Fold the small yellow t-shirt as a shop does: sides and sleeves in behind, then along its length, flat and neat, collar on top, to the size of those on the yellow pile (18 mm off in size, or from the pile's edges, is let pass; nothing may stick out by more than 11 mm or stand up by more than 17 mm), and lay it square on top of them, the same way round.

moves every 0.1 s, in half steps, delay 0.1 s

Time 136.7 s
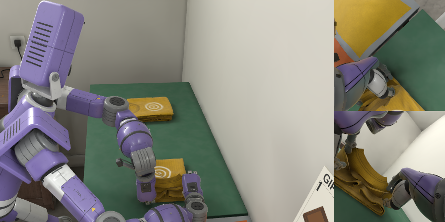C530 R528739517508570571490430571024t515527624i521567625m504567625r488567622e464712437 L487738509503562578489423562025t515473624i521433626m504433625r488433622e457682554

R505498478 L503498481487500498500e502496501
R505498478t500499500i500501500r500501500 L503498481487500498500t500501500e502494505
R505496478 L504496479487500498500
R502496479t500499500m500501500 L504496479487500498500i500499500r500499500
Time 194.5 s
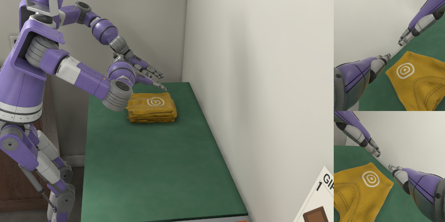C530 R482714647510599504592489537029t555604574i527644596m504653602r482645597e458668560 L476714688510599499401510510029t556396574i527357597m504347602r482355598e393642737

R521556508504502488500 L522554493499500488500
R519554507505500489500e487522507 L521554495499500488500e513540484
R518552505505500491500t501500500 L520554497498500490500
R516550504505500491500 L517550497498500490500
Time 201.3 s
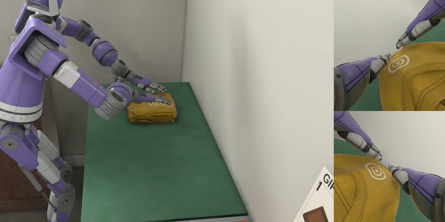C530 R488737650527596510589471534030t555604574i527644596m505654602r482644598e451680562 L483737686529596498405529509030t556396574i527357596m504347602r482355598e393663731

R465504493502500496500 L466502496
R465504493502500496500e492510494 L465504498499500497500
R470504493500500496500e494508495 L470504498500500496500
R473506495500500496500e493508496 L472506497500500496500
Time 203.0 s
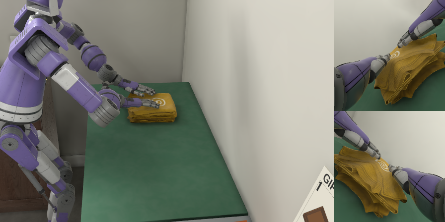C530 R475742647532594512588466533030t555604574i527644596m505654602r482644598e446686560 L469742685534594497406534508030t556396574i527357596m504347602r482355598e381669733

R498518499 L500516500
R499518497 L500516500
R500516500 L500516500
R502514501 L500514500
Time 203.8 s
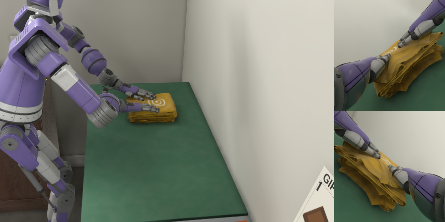C530 R475748647532594512588466533030t555604574i527644596m505654602r482645597e444689561 L469748685534594497406534508030t556396574i527357596m504347602r482355597e382672731

Lr500501500
R500496500 L500496500
R500486500 L500488500
R500478500r500501500e511488497 L500478500
R500476500 L500474500
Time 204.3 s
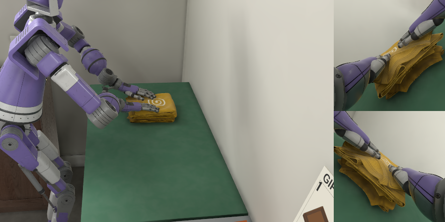C530 R475747647532594512588466533030t555604574i527644596m505654602r482645597e444688560 L469747685534594497406534508030t556396574i527357596m504347602r482356597e382671732

R502474501 L499474502
R500474500499500502500 L500474500
R494474499498500504500r500499500 L496474498500500504500
R487474498499500506500 L487474498501500507500
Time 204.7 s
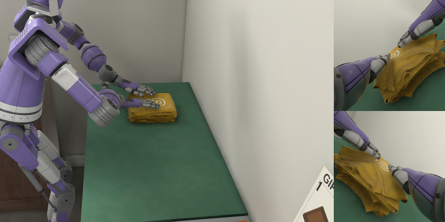C530 R475742647532594512588466533030t555604574i527644596m505654602r482646597e446686560 L469741685534594497406534508030t556396574i527357596m504347602r482356597e381668733

R479476498498500508500 L477476497501500507500
R469476495496500507500 L467476494500500509500
R462478494496500507500e505494498 L462478494500500509500e488472514
R459480493495500509500 L460478495500502509500
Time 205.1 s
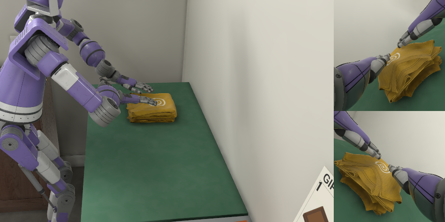C530 R470736647527596511589471534030t555604574i527644596m505654602r482645597e446685559 L465736684529596498405529508030t556396574i527357596m504347602r482356597e380664736

R462482492495500509500 L458484499502500510500
R461484489497500510500 L457486501501500512500
R460484486496500512500 L457486501501500512500
R459484484495500511500 L456486502501500512500
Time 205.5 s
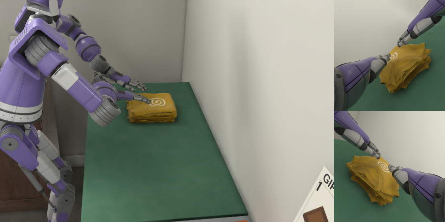C530 R461732645521597508591477535030t555604574i527644596m505654602r482645597e446685558 L455732684522598498403522509030t556396574i527357596m504347602r482356597e376659739

R459484484495500511500e499500497 L455486504501500512500
R456486480495500511500e500500496 L453486505501500512500
R456488480496500512500e498502495 L453488505501500512500
R456488480496500512500e494504495 L453490505501500512500
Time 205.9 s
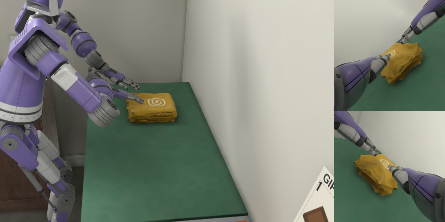C530 R452729641513599505593486535030t555604574i527644596m505654602r482645597e446685557 L446729685514599499401514509030t556396574i527357596m504347602r482356597e371654741

R458488481495500511500e493504496 L453492503501500512500
R462492483495500509500e494506499 L456494502501500512500
R463496485495500509500e496508500 L458496503501500512500
R466496487495500511500 L462496503501500512500
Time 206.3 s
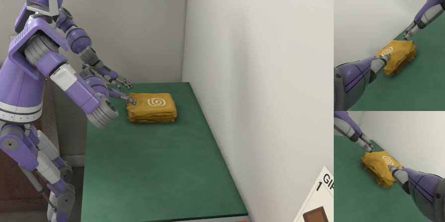C530 R443727637506600502593494536030t555604574i527644596m505654602r482645597e444686556 L436728685506600499401506509030t556396574i527357596m504347602r482356597e365650742

R466500492496500512500 L466500501502500510500
R469510495497500510500 L469510500502500510500
R471520496496500507500 L470520498502500510500
R475528496496500507500 L473528495500500509500
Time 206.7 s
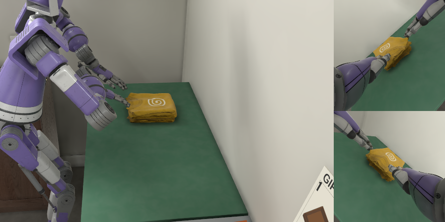C530 R436727634499600500593501535030t555604574i527644596m505654602r482645597e443688556 L428728686499600500400499509030t556396574i527357596m504347602r482356597e362648743

R483532498496500507500 L482532495501500507500
R492532498497500505500 L492532498500500504500
R498530499 L498530499
R501528498e499498493 L500528500499500502500
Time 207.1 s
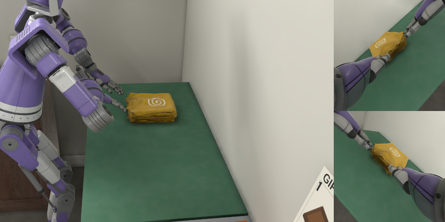C530 R432733634494600497593506535030t555604574i527644596m505654602r482645597e440691556 L424734685494600501401494509030t556396574i527357596m504347602r482356597e362651742

R504526500 L504526500
R506522501 L506522501
R504518502 L504518502
R502508501
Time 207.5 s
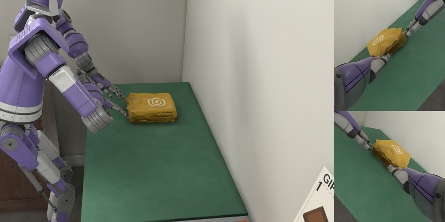C530 R432739634494600497593507535030t555604574i527644596m505654602r482645597e439691555 L424740685493600500401493509030t556396574i527357596m504347602r482356597e365653741

hold
hold
R502500501 L503500499
R504500500 L504500500
R504500500 L506500501e511496501
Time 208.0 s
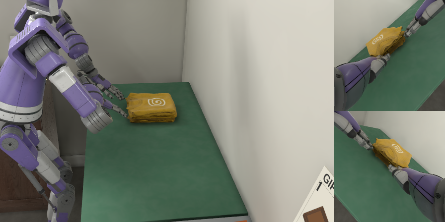C530 R433740634494600497593507535030t555604574i527644596m505654602r482645597e439691555 L424741685493600500401493509030t556396574i527357596m504347602r482356597e365654741

R504498500 L508500502
R506498501 L508500502
R508500502 L506500501
R506500501 L508500502
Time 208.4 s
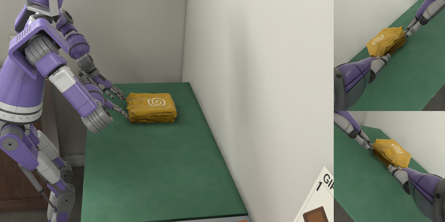C530 R434740634494600497593507535030t555604574i527644596m505654602r482645597e440691555 L426741685493600500401493509030t556396574i527357596m504347602r482356597e367654741

R506500501 L508502502
R506500501 L508502502
R508500502 L508500502
R506498501 L508500502
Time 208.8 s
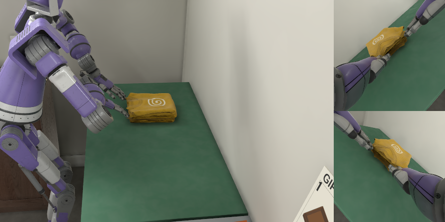C530 R435740634494600497593507535030t555604574i527644596m505654602r482645597e440690555 L428741686493600500401493509030t556396574i527357596m504347602r482356597e368654741

R506500501 L506500501
R504500500 L506500501
R504500500
hold
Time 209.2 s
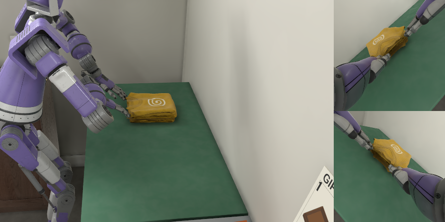C530 R437740635494600497593507535030t555604574i527644596m505654602r482645597e440690555 L429741686493600500401493509030t556396574i527357596m504347602r482356597e368654741

hold
hold
R494500499 L494500499
R487500498 L487500498
R483500498 L484500496
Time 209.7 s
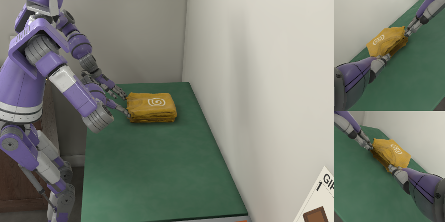C530 R437740634494600497593507535030t555604574i527644596m505654602r482645597e440690555 L429741686493600500401493509030t556396574i527357596m504347602r482356597e368654741

R481500497 L481498497
R483496498 L481496497
R483492498 L481492497
R485486499e504498505 L484486496
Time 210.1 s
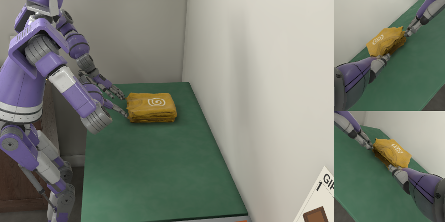C530 R433739634494600497593507535030t555604574i527644596m505654602r482645597e439691555 L425741685493600500401493509030t556396574i527357596m504347602r482356597e366654741

R487478498 L486478497
R494474499 L489474499501500498500
R498476499501500498500 L496474500
R500478500503500495500 L500476500500500496500
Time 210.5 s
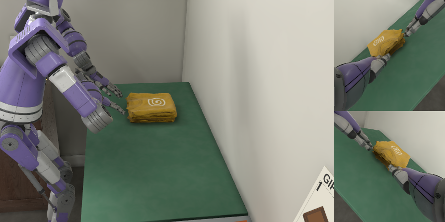C530 R430736634494600498593506535030t555604574i527644596m505654602r482645597e439691556 L422737685493600500401493509030t556396574i527357596m504347602r482356597e363651742

R503478499503500495500 L503478499498502495500
R504480502503500495500 L504480500499502493500
R506482501501500494500 L508480502
R506484501 L508484502500498496500
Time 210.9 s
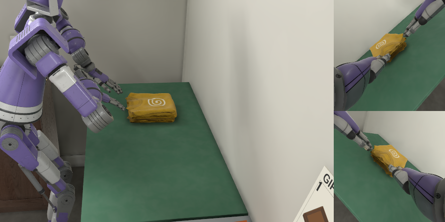C530 R431731634497600499593503535030t555604574i527644596m505654602r482645597e440691556 L422732685497600500401497509030t556396574i527357596m504347602r482356597e360649742

R508486502501500498500 L508486502
R506494501501500498500 L504492500499500497500
R503498499
hold
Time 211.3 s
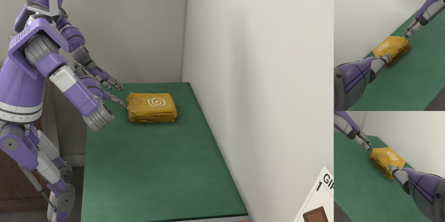C530 R432728634500600500593500536030t555604574i527644596m505654602r482645597e441690557 L424729685500600500400500509030t556396574i527357596m504347602r482356597e359648743

hold
R506500505501500498500 L506502496501500498500
R512502511502500496500 L514502494500500496500
R518502514501500494500 L521502490498500495500
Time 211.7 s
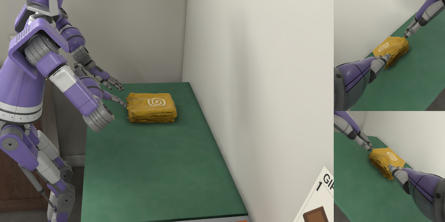C530 R433728635501600501593499536030t555604574i527644596m505654602r482645597e441690557 L425729685501600500400501509030t556396574i527357596m504347602r482356597e360648743

R520502514502500492500e509494509 L523502489499500493500
R520506517504500493500e509494509 L525504490500500491500
R521508515504500493500 L527506491500500491500
R522510514505500491500 L529508492498500490500
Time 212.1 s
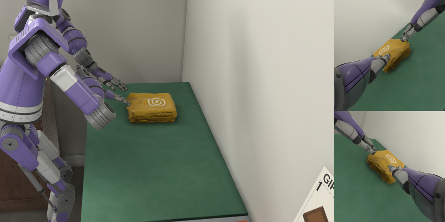C530 R438729638506600502593494535030t555604574i527644596m505654602r482645597e442689559 L430730683506600500401506509030t556396574i527357596m504347602r482356597e363651742

R523510512505500491500 L528508494498500490500
R524514510503500490500 L527510496498500490500
R527516509503500490500 L528514498498500490500
R528520507505500489500 L529520501499500488500e519514494
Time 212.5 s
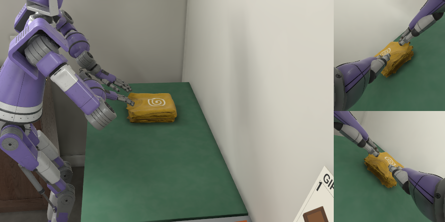C530 R443732640513599504593487535030t555604574i527644596m505654602r482645597e442689559 L437732681513599499401513509030t556396574i527357596m504347602r482356597e366655741

R527524505505500489500 L529524501499500488500e519516494
R521526502505500491500 L521526502500500491500
R515528501504500493500 L513530502500500491500
R506526501503500495500e498502499 L508528502
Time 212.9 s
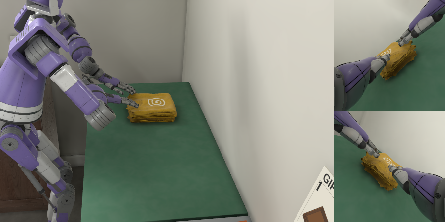C530 R448737642519598507591479535030t555604574i527644596m505654602r482645597e442689558 L442737682520598498402520509030t556396574i527357596m504347602r482356597e370658740

R500526500 L502528501
R500526500 L500526500
R500526500 L500526500
R500522500 L500522500
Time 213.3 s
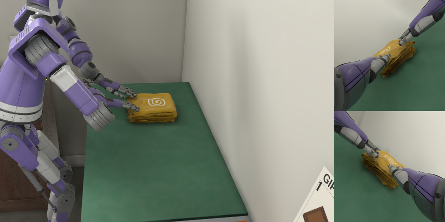C530 R449742641521597508591477535030t555604574i527644596m505654602r482645597e441690558 L443743682522597498403522509030t556396574i527357596m504347602r482356597e370662738

R500518500 L499518502
R497510501 L499512502
R496504503 L497506501
R495502504r500500501
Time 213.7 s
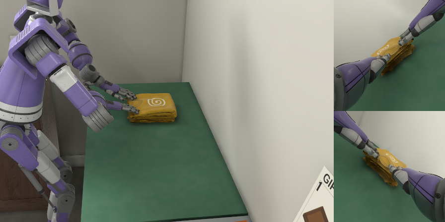C530 R449745642521597508591477535030t555604574i527644596m505654602r482645597e440691558 L443746682522597498403523509030t556396574i527357596m505346601r482356597e371664737

R495500504 L497500501
R494500504 L495500502m500501502
R493500505m500499501 L495500502
R493500505 L496500503m499502503
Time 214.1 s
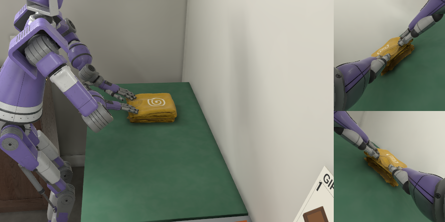C530 R448745643521597508591477535030t555604574i527644596m504654602r482645597e439692559 L442746682523597498403523509031t556396574i527357596m505345600r482355597e370664737

R495500504 L496500503
R495500504m500499500 L496502503m499502502
Lm499501501
Lm500502501
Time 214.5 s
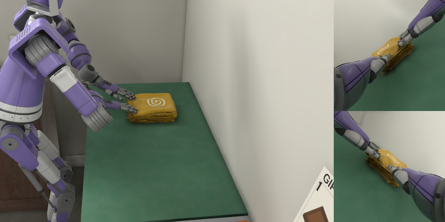C530 R446745644521597508591477534029t555604574i527644596m504653602r482645597e439693560 L441746683523597498403523509030t556396574i527357596m504346601r482355597e370664738

Lm500503502
Lm500503503
R499500502
Rm500500501
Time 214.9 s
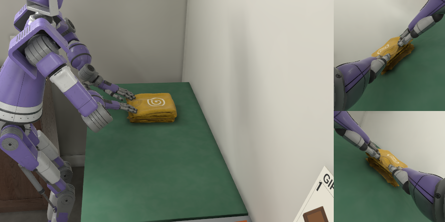C530 R446745644521597508591477535029t555604574i527644596m504653601r482645597e439693560 L441746683523597498403523509030t556396574i527357596m504346601r482355597e370664738

hold
R500494500 L498492499
R500486500 L498484499m500503503
R500478500e511492501 L500478500
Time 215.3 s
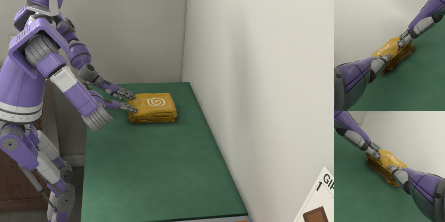C530 R446744644521597508591477535030t555604574i527644596m504653602r482645598e439693560 L441745683522597498403522509029t556396574i527357596m504347602r482356597e369663738

R500474500 L502476501m500500501
R501472498 L502472501m500498498
R503470499499500502500 L502468501499500502500
R503468499497500505500 L502466501500500504500
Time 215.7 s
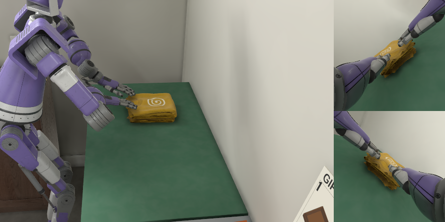C530 R446740644521597508591477535029t555604574i527644596m504653602r482645598e440691560 L441740683522597498403522509029t556396574i527357596m504348603r482356597e368661739

R504464497496500507500 L503464504501500507500m500499499
R505462496496500507500e518484500 L504462506501500507500
R507462495496500507500 L505462507500500509500
R508460493496500507500 L505460507500500509500e504468509
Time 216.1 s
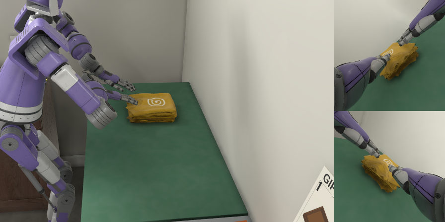C530 R447732643517598506592482535029t555604574i527644596m504653602r482645598e443689560 L441733683518598498402518509030t556396574i527357596m504346602r482356597e368656741

R508460493497500510500 L507458508502500510500
R510462494497500510500 L507462508502500510500
R509462496496500507500 L507462508500500509500
R509464496496500507500 L506462510501500507500
